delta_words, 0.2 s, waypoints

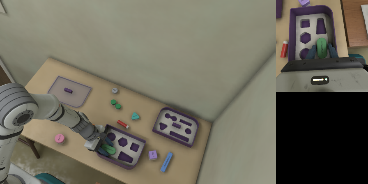R -42 1109 356, 54 81 -22, -38 0 -92, 42. Base. Camera 1140, 8 85 52, 100 -9 0

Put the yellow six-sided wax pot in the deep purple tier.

R up 6 B500500500
